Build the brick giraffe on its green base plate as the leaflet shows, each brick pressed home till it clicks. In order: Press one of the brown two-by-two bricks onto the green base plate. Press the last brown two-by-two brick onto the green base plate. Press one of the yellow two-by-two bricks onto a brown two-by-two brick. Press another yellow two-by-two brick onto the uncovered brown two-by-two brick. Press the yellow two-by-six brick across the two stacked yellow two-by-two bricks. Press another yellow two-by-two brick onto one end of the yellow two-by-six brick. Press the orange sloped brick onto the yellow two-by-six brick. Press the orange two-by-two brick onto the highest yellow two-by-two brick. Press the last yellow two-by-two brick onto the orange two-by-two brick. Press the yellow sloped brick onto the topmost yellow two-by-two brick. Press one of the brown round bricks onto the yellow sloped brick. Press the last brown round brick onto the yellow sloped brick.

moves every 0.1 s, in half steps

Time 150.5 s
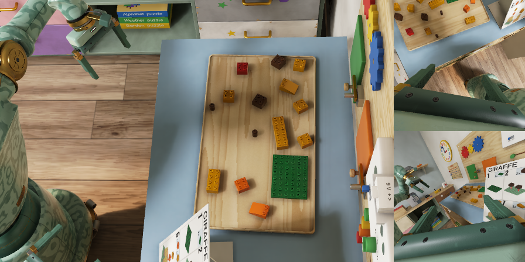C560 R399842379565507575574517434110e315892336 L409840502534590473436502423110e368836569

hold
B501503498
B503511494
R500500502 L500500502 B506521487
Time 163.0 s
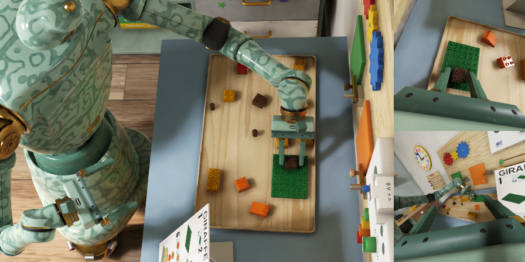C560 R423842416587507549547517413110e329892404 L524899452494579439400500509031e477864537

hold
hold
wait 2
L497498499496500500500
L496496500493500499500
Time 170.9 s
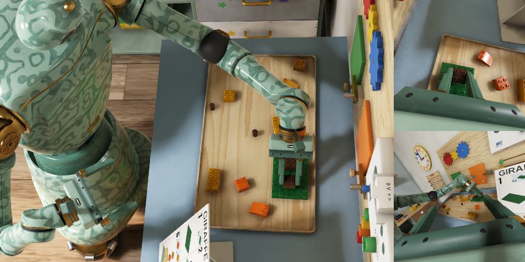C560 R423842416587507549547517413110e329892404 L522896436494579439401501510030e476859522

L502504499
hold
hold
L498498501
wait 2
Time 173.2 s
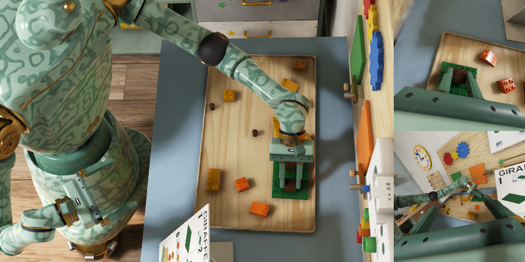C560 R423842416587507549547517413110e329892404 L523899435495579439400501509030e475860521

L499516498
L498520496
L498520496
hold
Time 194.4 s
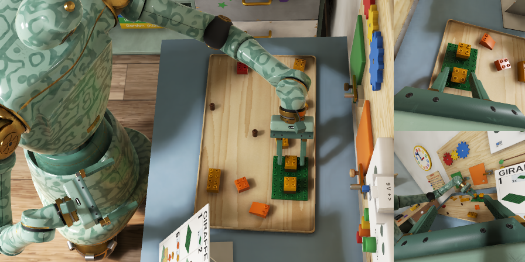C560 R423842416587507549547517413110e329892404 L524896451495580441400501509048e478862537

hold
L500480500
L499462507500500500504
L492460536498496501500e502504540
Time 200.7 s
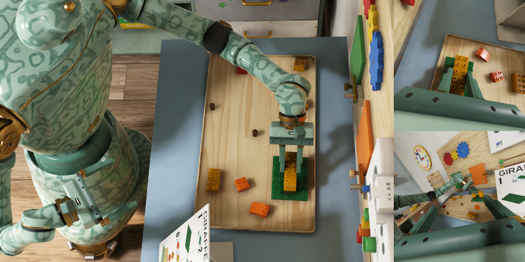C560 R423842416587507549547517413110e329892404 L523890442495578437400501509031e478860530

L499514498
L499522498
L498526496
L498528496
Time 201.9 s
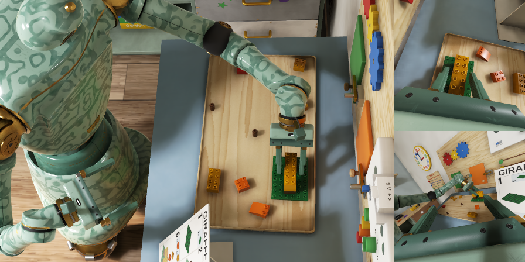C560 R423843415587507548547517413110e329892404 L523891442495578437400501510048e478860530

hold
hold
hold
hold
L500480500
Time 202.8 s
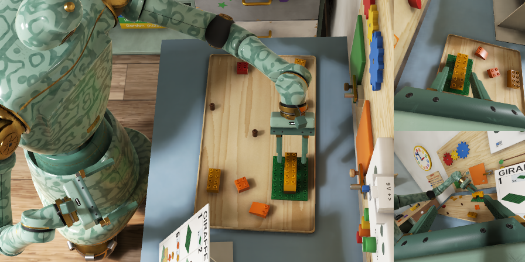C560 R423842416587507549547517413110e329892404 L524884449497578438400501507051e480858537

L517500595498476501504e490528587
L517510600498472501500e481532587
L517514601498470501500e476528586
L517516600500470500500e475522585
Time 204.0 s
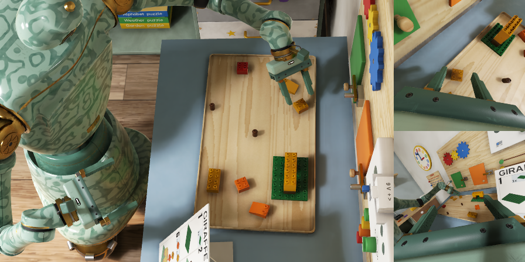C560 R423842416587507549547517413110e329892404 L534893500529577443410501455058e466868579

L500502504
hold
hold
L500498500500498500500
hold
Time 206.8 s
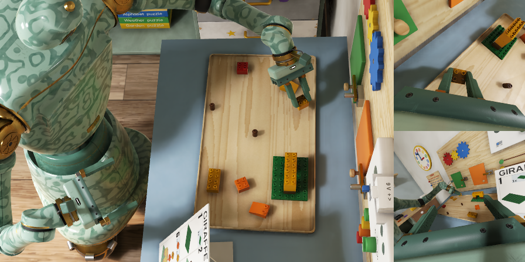C560 R423842416587507549547517413110e329892404 L535892495529577443411501455030e467869576

L485428435500520500500
L481440415500526500500
L479456400500530500500e537484423
L478468394500532500500e531486415
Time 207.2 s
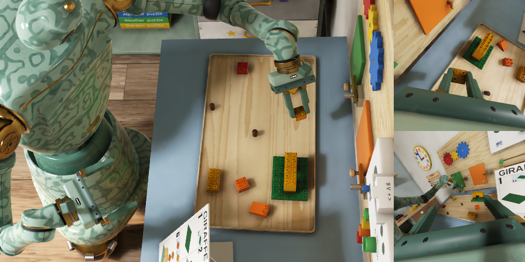C560 R423842416587507548547517413110e329892404 L531881477518577439404501472030e475864564

L475482391499532498500e525486411
L475488391499532498500e520484409
L475498391500532500500
L477506397500530500500
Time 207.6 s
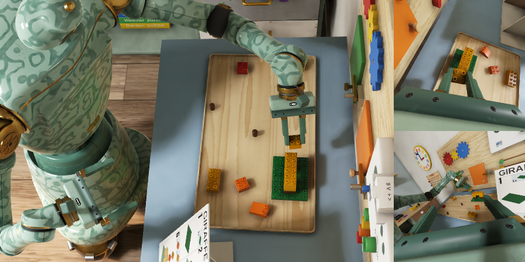C560 R423842416587507548547517413110e329892404 L526879454503577437400500496030e479860545

L479510411499526498500
L483510429499520498500
L489508455498512501500
L495506474498508501500
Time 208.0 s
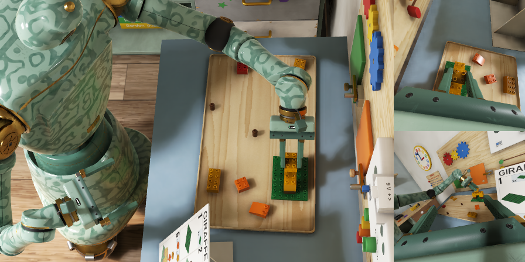C560 R423842416587507549547517413110e329892404 L523881441495577436400501509030e480856530

L498504490
hold
hold
hold
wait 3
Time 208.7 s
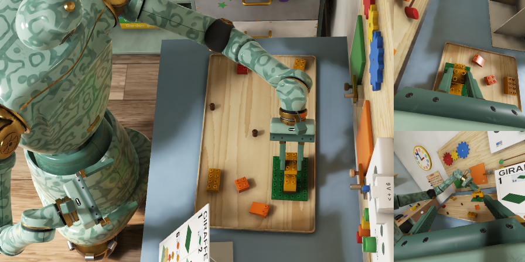C560 R423842416587507549547517413110e329892404 L523882440494577436401501510030e479856529

L498498490
L498500479
L495502474500498500500
L497502477
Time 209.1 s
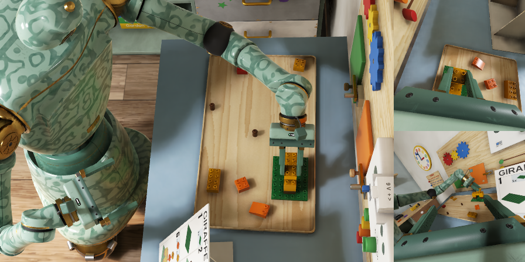C560 R423842416587507549547517413110e329892404 L522882436494577436400500509030e479855526

L497502484
L498504490
L499506494
L499504498
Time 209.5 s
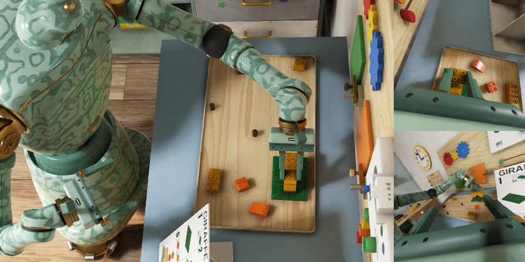C560 R423842416587507549547517413110e329892404 L522883434495577436400500509030e478855523

L500504500
L499504503
L498504501
L498504501
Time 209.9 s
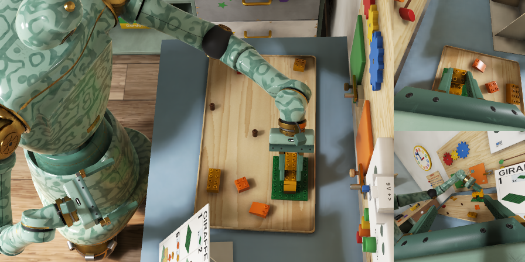C560 R423842416587507549547517413110e329892404 L522884434495577436400501509030e478855523

L500508500
L499512498
L499518498
L498520496
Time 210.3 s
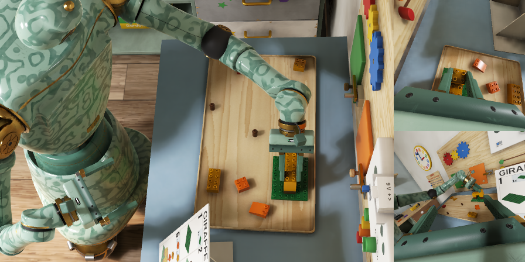C560 R422842416587507549547517413110e329892404 L522885434495576436400501509030e478856523

L498518496
hold
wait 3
L500508500
L501500502502500499518
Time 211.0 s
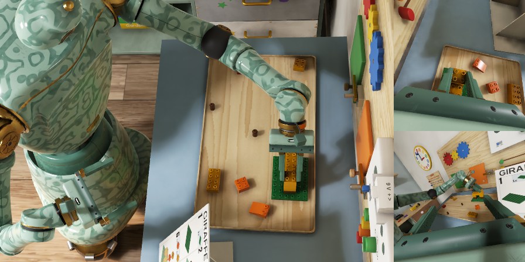C560 R422842416587507549547517413110e329892404 L522885434495576436400501509030e478856523

hold
L498496501
hold
hold
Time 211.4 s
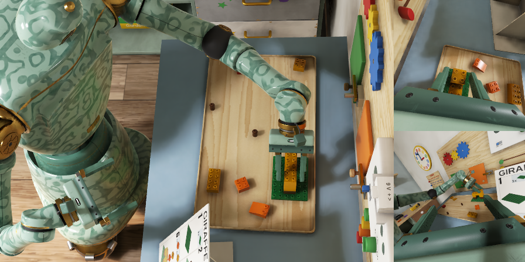C560 R423842416587507549547517413110e329892404 L522885434495577436400501509048e478856523

hold
L500480500
L498462494500498500500
L494468472500492500500
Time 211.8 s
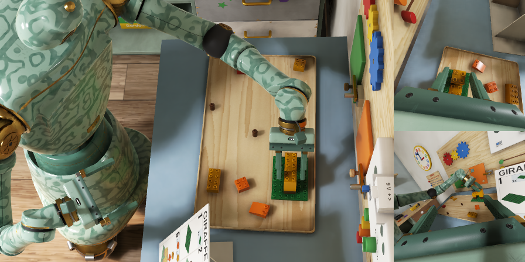C560 R423842416587507549547517413110e329892404 L522882434495577436400501508048e479854523

L489490448503482501503e486498458
L488504446504474500500
L486508458504466500500
L488510468504464500500e492504486
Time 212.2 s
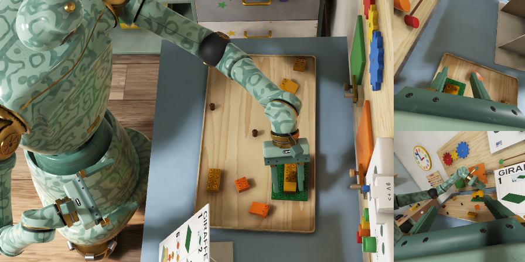C560 R423842415587507549547517413110e329892404 L520881424506579438400500491051e476854516

L486512471504464500500e495496489
L484514474504464500500e496494486
L481516476505464502503e495494483
L480518478505464502500e494492481
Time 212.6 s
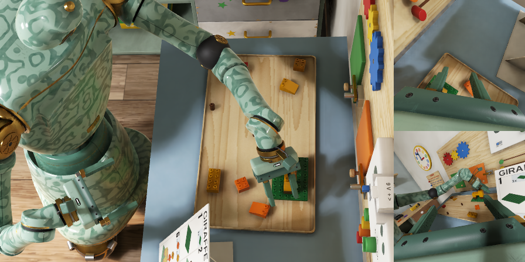C560 R423842416587507549547517413110e329892404 L517885419521581445406501466054e475853513

L479518481505464502500e493490479
L476516484505464502500e493488479
L472518490504464505503e493488479
L471520497504464505500e495486483
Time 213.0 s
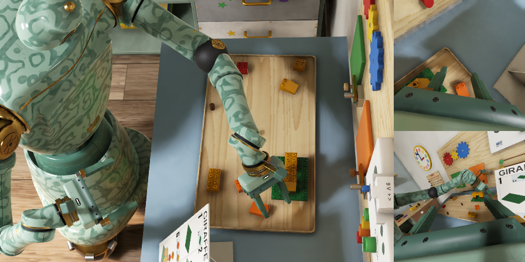C560 R423842416587507549547517413110e329892404 L513889415533583455418501443057e473851509

L470518502504464505500e496484485
L469518509504464505500e498484486
L470514511504464505500e498484486
L470512515504464505500e499482487
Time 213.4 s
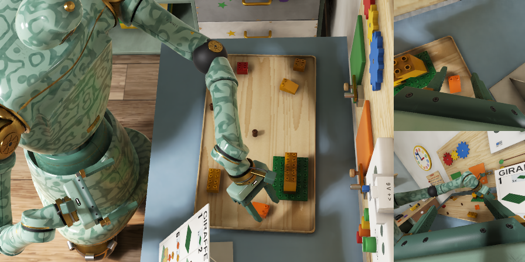C560 R423842416587507549547517413110e329892404 L507892417541585467436501423057e473848506

L470510517505466507500e499480487
L476510519505470507500e500478489
L481506517502474506500e501478491
L486504513501482502500e502482495
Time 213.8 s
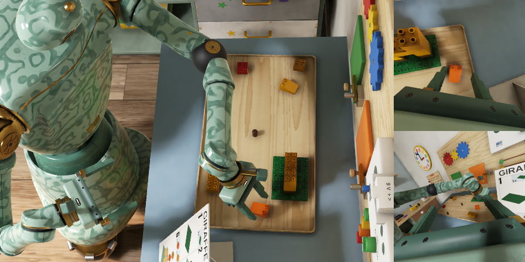C560 R423842416587507549547517413110e329892404 L502895420544587478455501411057e473844504

L491502508501490502500e501488497
hold
hold
hold
hold
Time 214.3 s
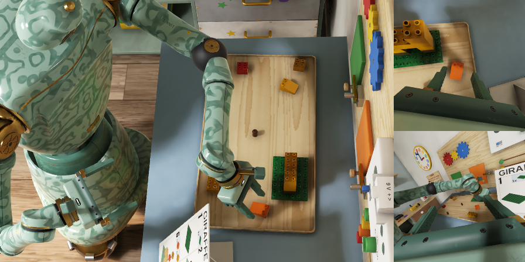C560 R423842416587507549547517413110e329892404 L501895421544588481459501409057e473842504

hold
L507502501500498500495
L513508501500496500489e498496494
L515518500500496500500e496494491
L515524500500496500500e496496491
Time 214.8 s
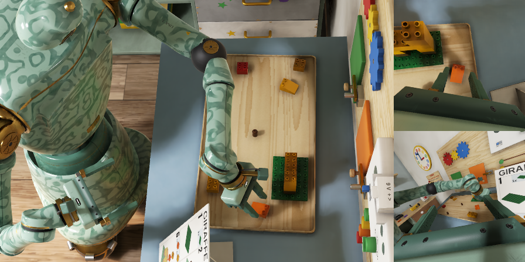C560 R423842416587507549547517413110e329892404 L503897421544588482461501408046e472842503

L510528502e495502493
L505526502e496504495
L501518502e497502497
L498512501e498500496
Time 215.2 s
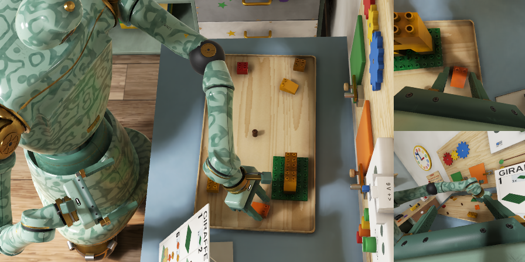C560 R423842416587507549547517413110e329892404 L505902421544588482462501408046e471842501

hold
hold
hold
L498498501500500500460
L500500500500500500460
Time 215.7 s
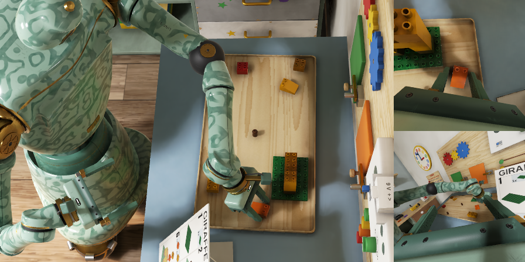C560 R423842416587507549547517413110e329892404 L504903421544588482462501408046e471842501

L500500500500500500460
L498500501500500500490
L498500501500500500490
L500500500500500500490
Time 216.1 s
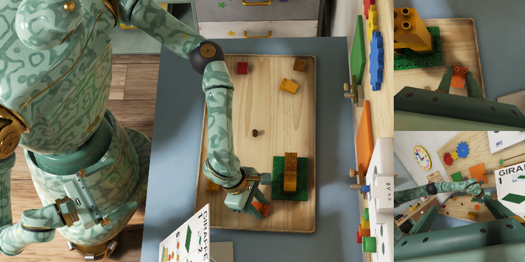C560 R423842416587507549547517413110e329892404 L504903421544588482462501408031e471842501

hold
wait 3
L499480503e507480501
L498458505e514462507
L498440512500510500500e526452524
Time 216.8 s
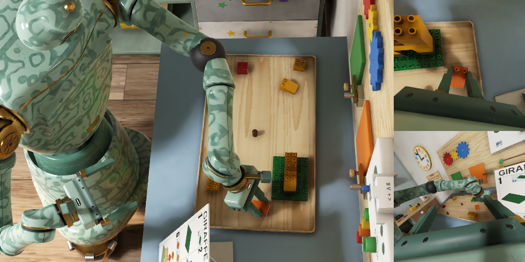C560 R423842416587507549547517413110e329892404 L504899421545588482462501408031e473838502

L496436521500522500500e533456542
L497444528500532500500
L496454530500536500500
L495466533500536500500
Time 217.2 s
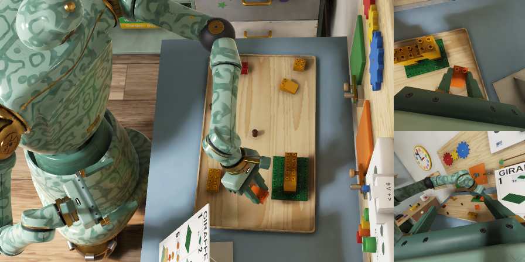C560 R423842416587507549547517413110e329892404 L504888426540588474444501417031e480831512

L495472535500536500500
L497478538500536500500
L500480539500538500500
L502484540500538500500
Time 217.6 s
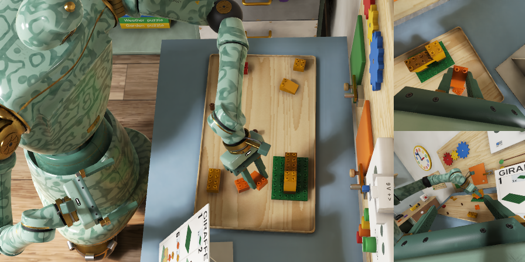C560 R423842416587507549547517413110e329892404 L503883434532588464424501435031e484829525

L505486541500536500500
L508490540498536501500
L515492539498536501500e506512554
L522498536500536500500e504514544
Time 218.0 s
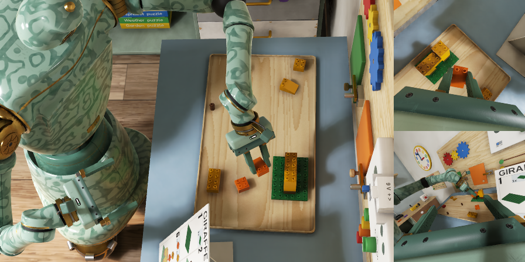C560 R423842416587507549547517413110e329892404 L505881442522587457410501457031e487829538

L529500531500536500500
L532504523501538502500
L538504516500538500500
L541506509502536499500
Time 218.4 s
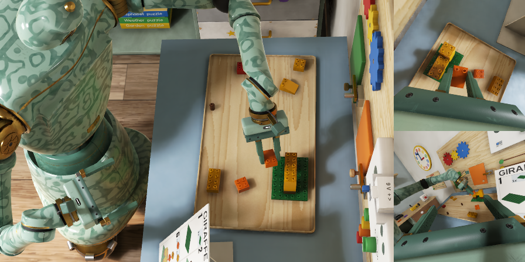C560 R423842416587507549547517413110e329892404 L511882447508588453401500483031e487831542

L541506504501536497500
L534504498499532498500
L527504497499524498500
L518502497499516498500
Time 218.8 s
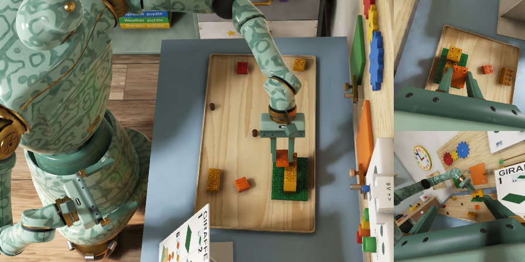C560 R423842416587507549547517413110e329892404 L519883447498588452400501505031e487832538

L510500498500510500500
L504498500
hold
hold
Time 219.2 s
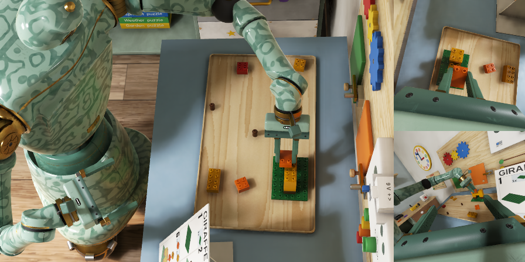C560 R423842416587507549547517413110e329892404 L520883447496588452400501510031e486832536

hold
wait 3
L503502497
L508502492
L511504491
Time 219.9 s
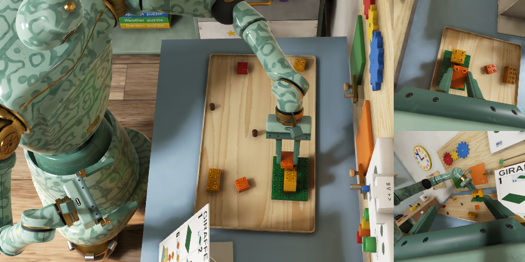C560 R423842416587507549547517413110e329892404 L521883446496588452400500510031e486833534

L513502490
L509502492
L506502493
L502506495
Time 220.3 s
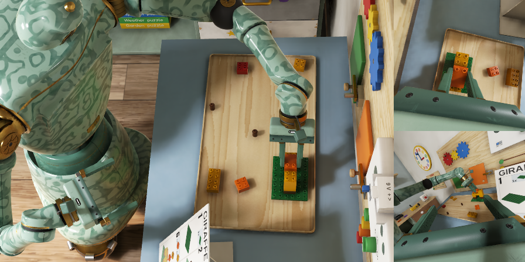C560 R423842416587507549547517413110e329892404 L523884444496588452400500510031e485833531

L501508497
L499506498
L499504498
L498504501
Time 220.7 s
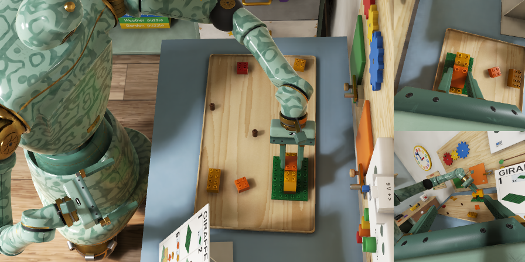C560 R423842416587507549547517413110e329892404 L523885444496588452400501509031e485834530

L498506501
L500510500
L499514498
L499522498
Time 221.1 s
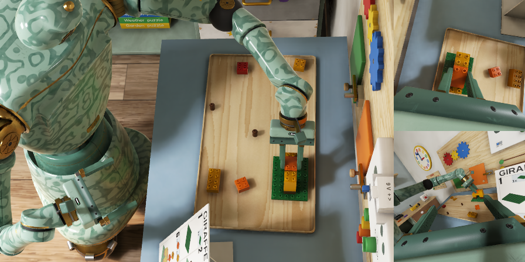C560 R422842416587507549547517413110e329892404 L523886444496588452400501509031e485834530

L498526496
L498524496
hold
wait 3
L499510498
